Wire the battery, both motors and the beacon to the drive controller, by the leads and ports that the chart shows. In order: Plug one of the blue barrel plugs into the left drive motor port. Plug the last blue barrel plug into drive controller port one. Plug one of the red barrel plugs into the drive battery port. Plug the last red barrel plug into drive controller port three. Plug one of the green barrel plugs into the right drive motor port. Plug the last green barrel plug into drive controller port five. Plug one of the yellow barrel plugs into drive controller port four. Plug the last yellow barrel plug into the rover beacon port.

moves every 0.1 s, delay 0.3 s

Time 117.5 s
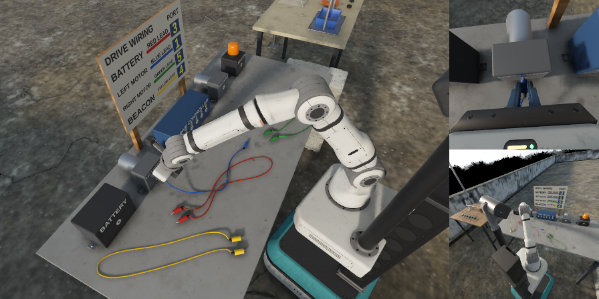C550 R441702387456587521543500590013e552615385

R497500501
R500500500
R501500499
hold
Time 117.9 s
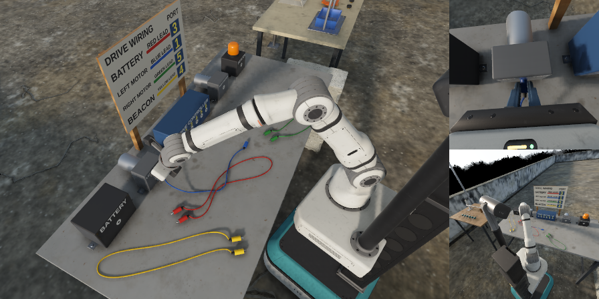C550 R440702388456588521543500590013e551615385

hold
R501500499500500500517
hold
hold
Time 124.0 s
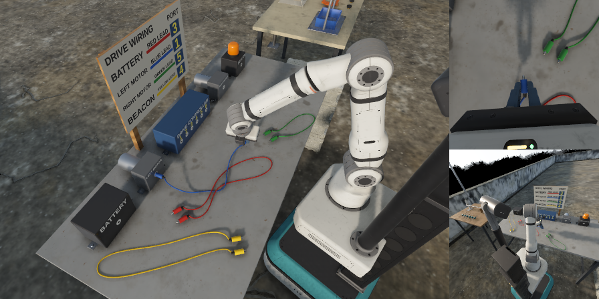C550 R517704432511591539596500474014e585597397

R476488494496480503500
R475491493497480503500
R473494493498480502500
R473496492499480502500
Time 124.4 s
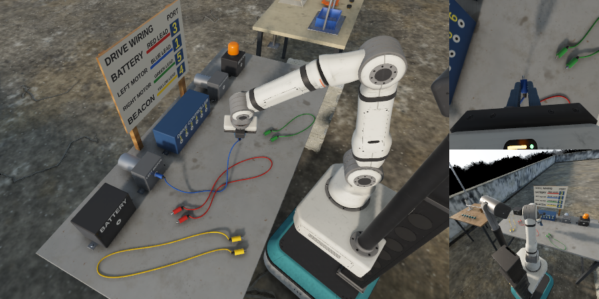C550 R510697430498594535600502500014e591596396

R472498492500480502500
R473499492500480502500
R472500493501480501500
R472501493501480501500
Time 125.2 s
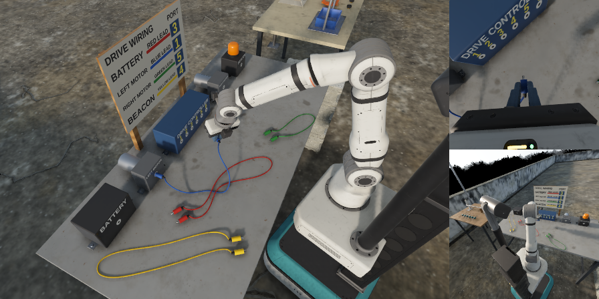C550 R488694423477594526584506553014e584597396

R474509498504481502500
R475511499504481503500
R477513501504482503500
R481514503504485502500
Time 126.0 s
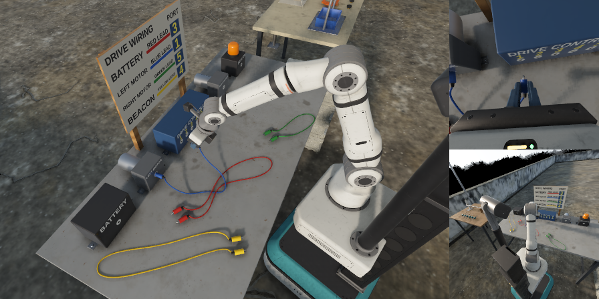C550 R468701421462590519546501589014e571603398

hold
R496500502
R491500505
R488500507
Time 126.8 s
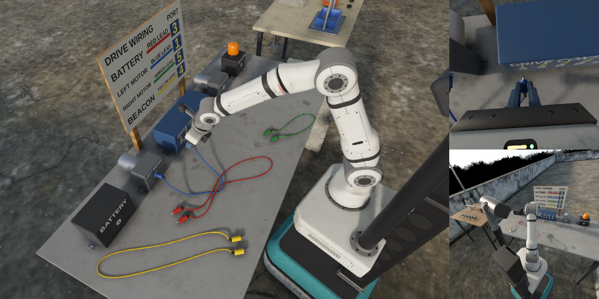C550 R463703424460590518542500591014e568605400

R493499504
R492500504
R491500504
R490500505
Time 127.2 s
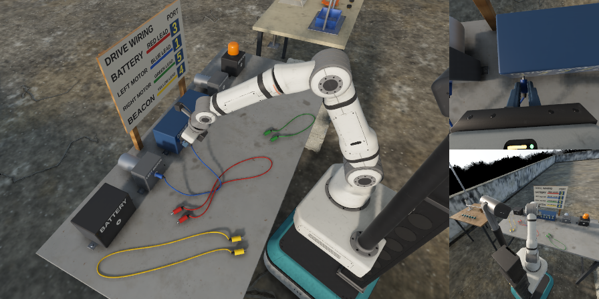C550 R460703426460589519543500590014e565606401

R490500504
R491500504
hold
hold
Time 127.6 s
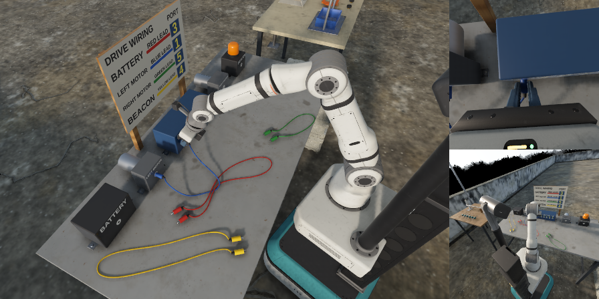C550 R458703426461590519542499591014e563607401

hold
R496500501
R500501499
hold
R500500499
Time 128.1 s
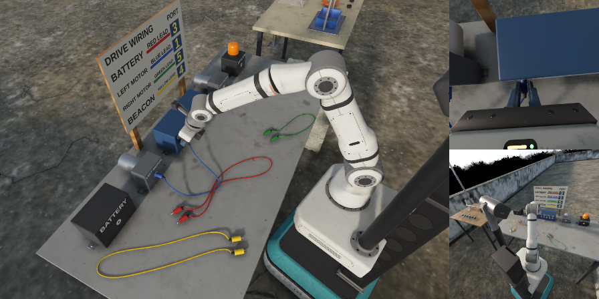C550 R458703426462590519542499591014e562608401

hold
hold
R500500499500500500516
hold
hold
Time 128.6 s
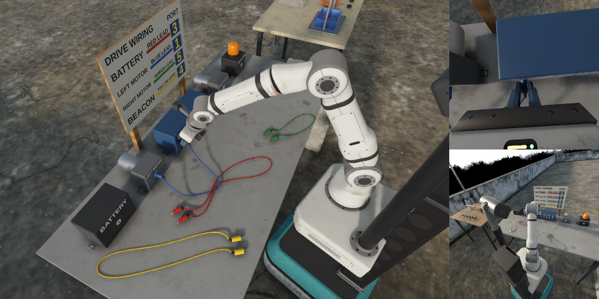C550 R458703426460589519543500590014e563607401

hold
hold
hold
R503493498500499500500
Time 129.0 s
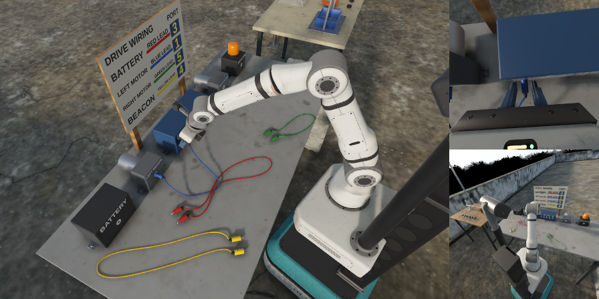C550 R458703426460589519543500590030e563607401

R509482495499498500500
R512474488499495500500
R512475479498489500500
R510482470498484500500
R508489463499481500500
R506494459499480501500
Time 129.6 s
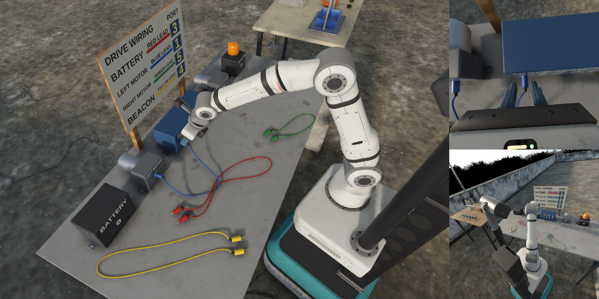C550 R461697424459589518540500592030e568604400

R504499457499480501500
R503500457500480501500
R503503456500480502500
R502504456500481502500
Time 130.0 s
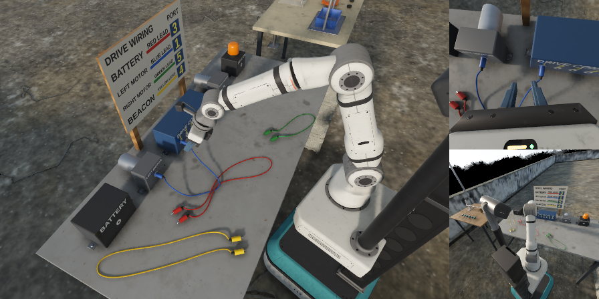C550 R465692410456589506516502599030e575601397

R502505457500481503500
R500505457499481503500
R500506458498480504500
R499509458498481505500
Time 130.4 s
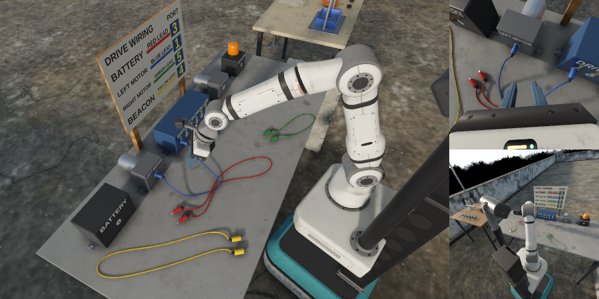C550 R466693393454588494489501599030e577600394

R497511460497481506500
R494514464497482506500
R491516472497484506500
R492514481498489505500
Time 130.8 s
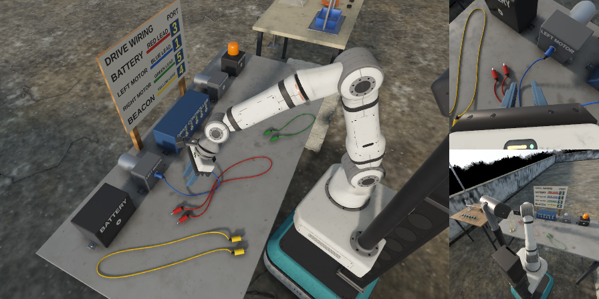C550 R467695376453586480463501593030e576600391

R496507491499494503500
hold
hold
hold
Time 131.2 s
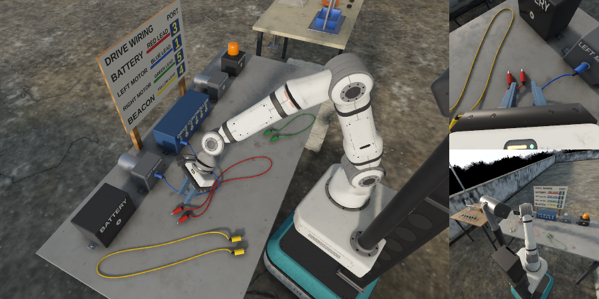C550 R464701364452581467444500583030e571603389

R493512496
R487524492500500499500
R484528490
R488521492
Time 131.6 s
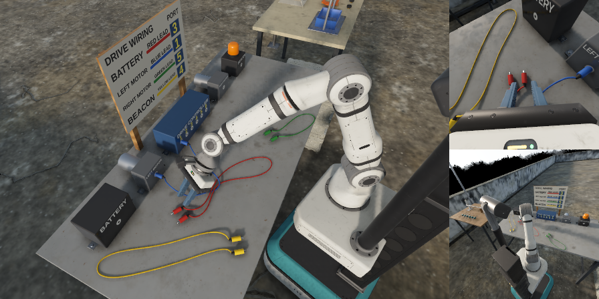C550 R464702363452581466443500582030e570603389

R494511495
hold
R499499500
hold
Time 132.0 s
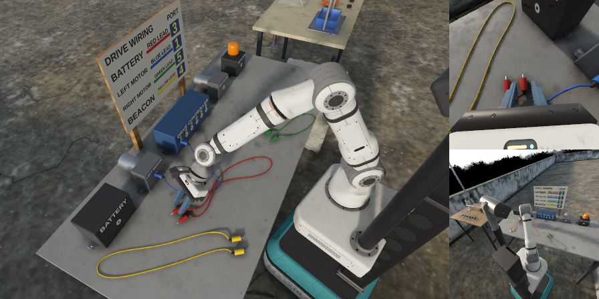C550 R459711360453581466443501582030e562608387

hold
R500500500500500500470
hold
hold
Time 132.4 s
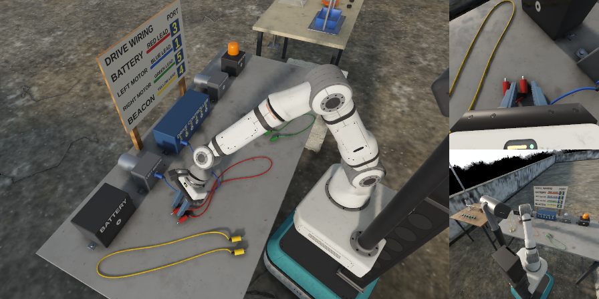C550 R458712360453581466443500582030e561608387

R501499500
hold
hold
R500494500
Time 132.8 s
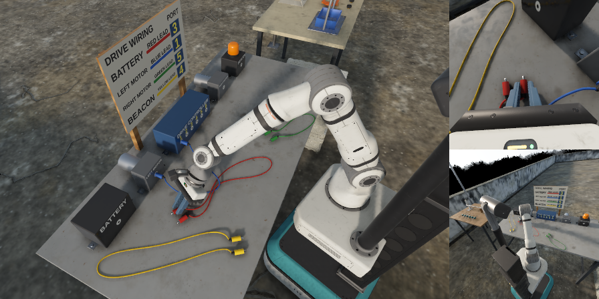C550 R458712360453581466443500582014e560608387

R500484501500502500500
R499475500501506498500
R497473497502512496500
R492475493502517496500
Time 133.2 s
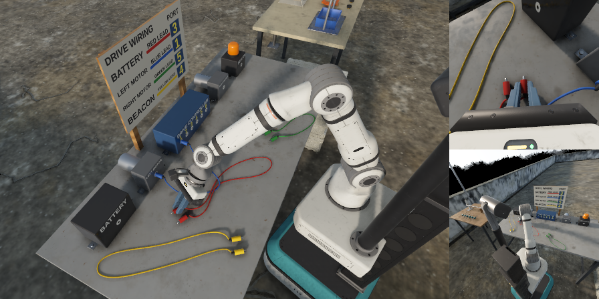C550 R458711360453581466443501582014e561608387

R487478488502519497500
R484482484502520497500
R482487481501520497500
R481491479501520498500
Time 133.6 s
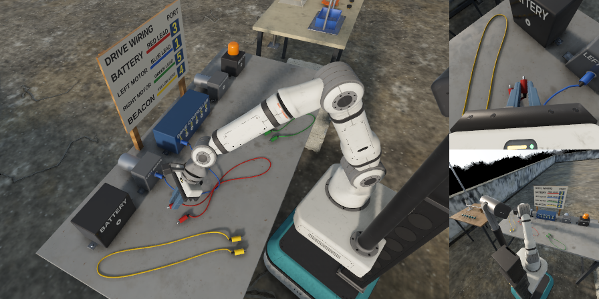C550 R456700358451584476458501591014e566606385

R480495478500520499500
R479497478500520500500
R479499479500520501500
R478501480501520502500
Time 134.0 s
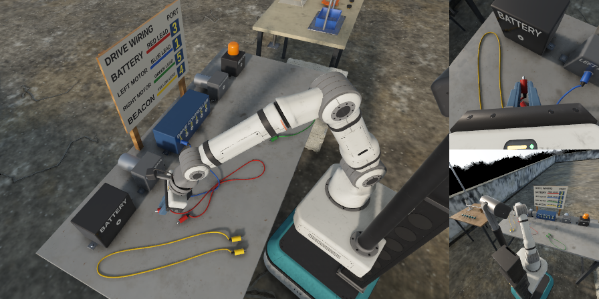C550 R449695350450586491483500599014e563608379

R477503481501520503500
R476507485501520504500
R475511490501520504500
R477515495502518504500
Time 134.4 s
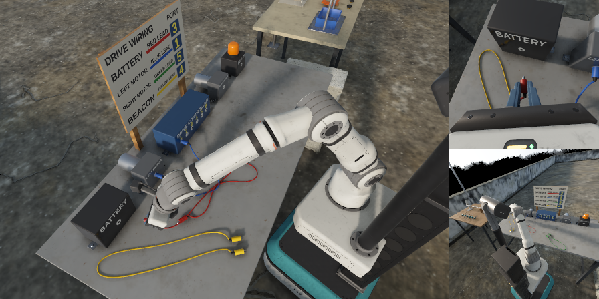C550 R441695341448585506511500599014e555615370

R481516500502515504500
R488513503501510504500
R494506503
hold
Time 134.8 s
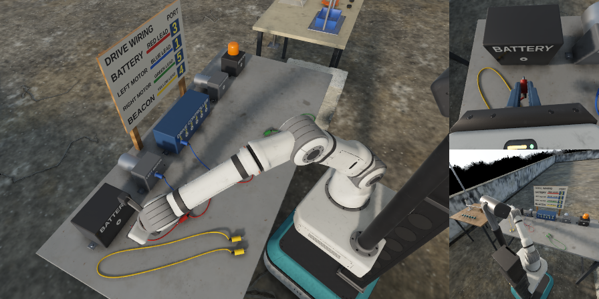C550 R431700337448582521536499593014e545626362

hold
hold
R495500503
R489500506500500499500
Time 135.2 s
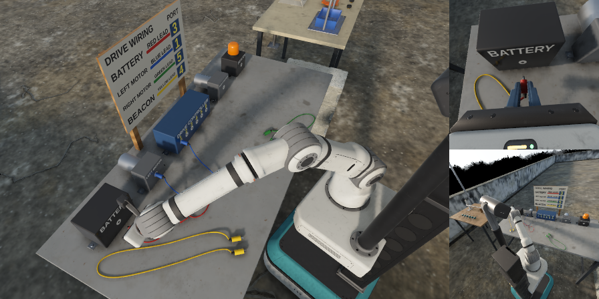C550 R429702338447581525542500591014e542631360

R485501508
R486501507
R489500505
R491499505
R492500504
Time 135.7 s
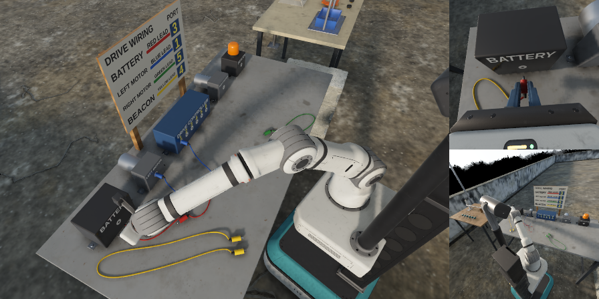C550 R425703340448581525542500591014e540633361

R492500504
R493500504
R492500504499500500500
R491500505
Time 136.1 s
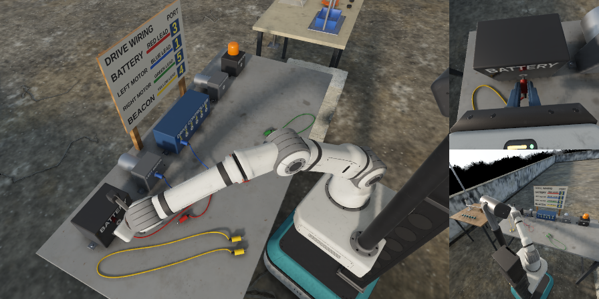C550 R421703341447581525542500591014e537637361

R490500505
hold
hold
hold
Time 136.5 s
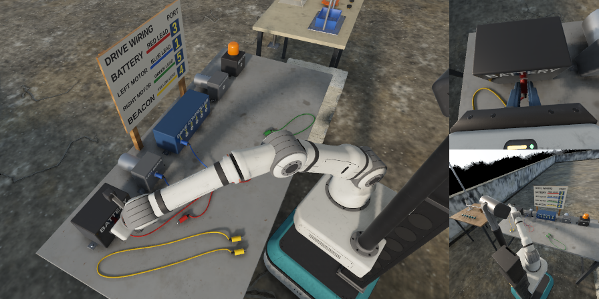C550 R419702342448582524542500591014e535639362

R497500501
R500500500
R501500500
hold
hold
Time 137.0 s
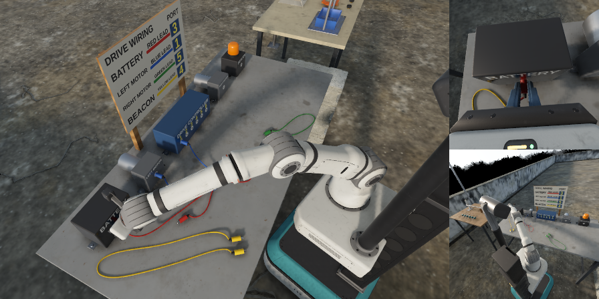C550 R419703342449582524542500591014e535640362

R501500500500500500516
hold
hold
hold
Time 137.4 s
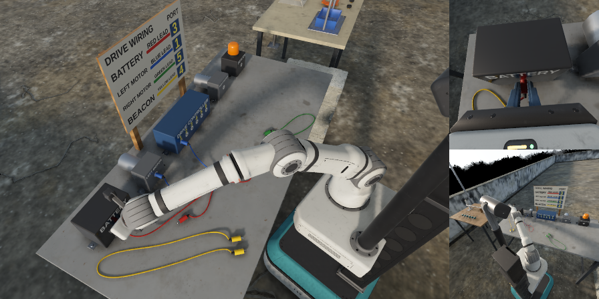C550 R419703342447582524542500591014e535638362

R501498499
R507489496500499499500
R515479493500497498500
R522476494499491497500
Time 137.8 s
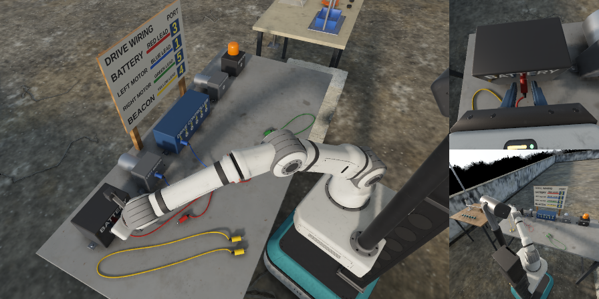C550 R419703342447582524542500591030e536638362

R526480497499486495500
R529487503498482494500
R531491506498480495500
R533495510498480496500
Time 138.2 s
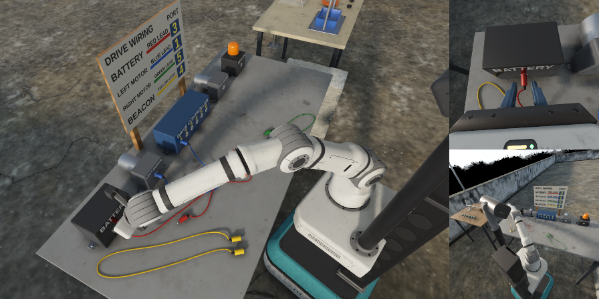C550 R424696340448583521537500593030e540632363

R533497511499480496500
R533500512500479496500
R533501513501479497500
R533501514501479498500
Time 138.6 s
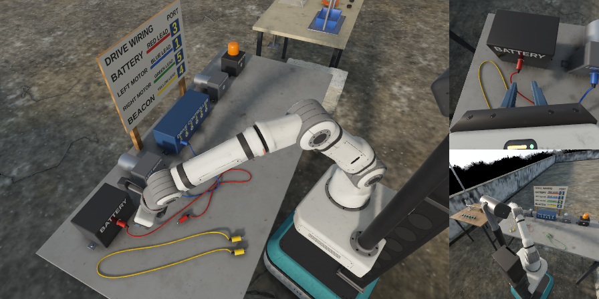C550 R437692343450586506511500599030e551618370

R533502514501479499500
R532504514500479499500
R532505513500479499500
R531507512499479500500
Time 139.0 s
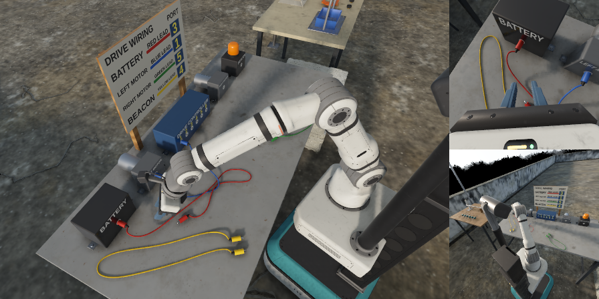C550 R450692348453588493483499598030e561609377

R530511511498479501500
R521516506498481502500
R512520501498483502500
R504514499499489501500
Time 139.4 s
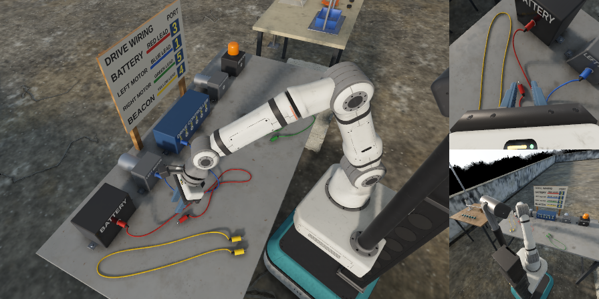C550 R463694354458588480455499589030e570603383

R502506500
hold
hold
hold
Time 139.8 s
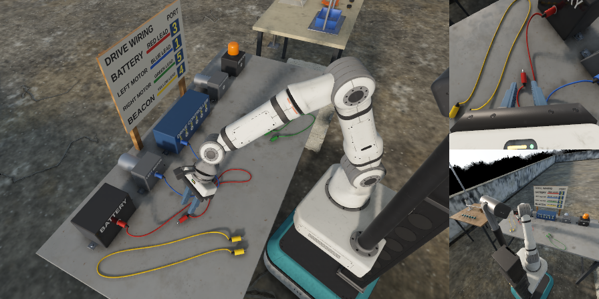C550 R469701356461587468437500577030e571603386

R496508497
R492516494
R489522492499499500500
R490520492
R493517494
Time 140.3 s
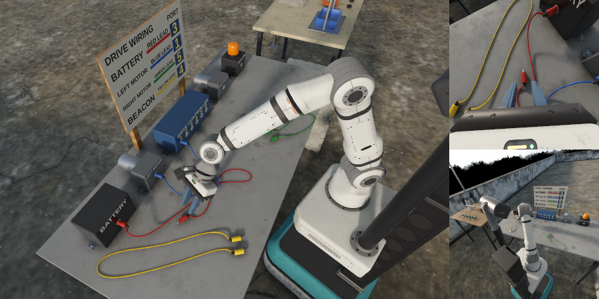C550 R468702356462587468436500577030e570603386

R494513495
R497507497
hold
hold
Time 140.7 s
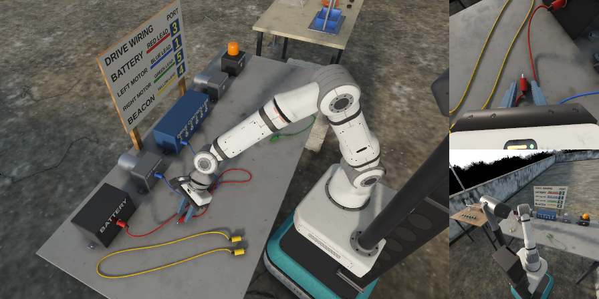C550 R465710352462587467435501576030e563607384

hold
hold
R500499501500500500470
hold
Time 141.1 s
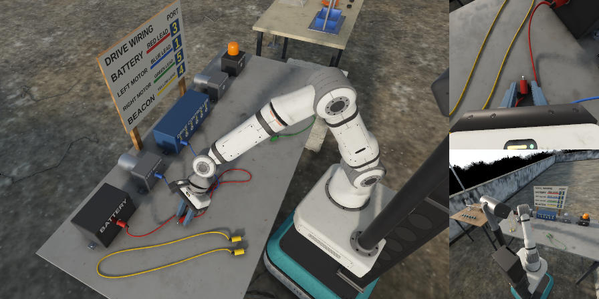C550 R464712352462586467435501576030e562608384

hold
hold
hold
hold
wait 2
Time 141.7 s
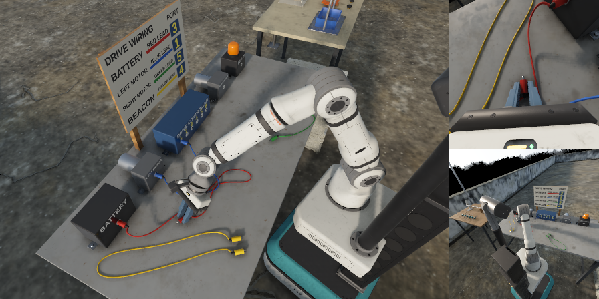C550 R464712352462586467435501576014e562608384

R500493500501501500500
R500482501501502500500
R502470507501506499500
R505465520502512498500
